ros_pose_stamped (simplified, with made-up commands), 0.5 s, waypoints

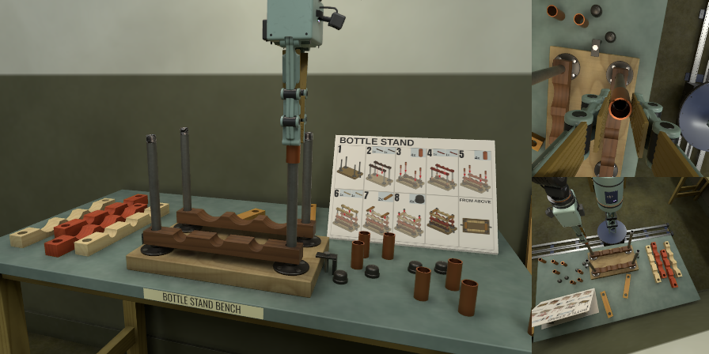R 675 -270 321, -1 0 -100, -100 0 1, 27. Base. Camera -90 -447 412, 93 28 -23, 29 -96 0
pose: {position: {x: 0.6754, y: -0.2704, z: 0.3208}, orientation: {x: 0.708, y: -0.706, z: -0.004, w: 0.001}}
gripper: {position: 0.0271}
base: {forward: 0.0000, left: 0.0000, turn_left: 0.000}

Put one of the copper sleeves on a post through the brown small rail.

pose: {position: {x: 0.6755, y: -0.2705, z: 0.2082}, orientation: {x: 0.713, y: -0.702, z: 0.004, w: 0.000}}
gripper: {position: 0.0169}
base: {forward: 0.0000, left: 0.0009, turn_left: 0.000}
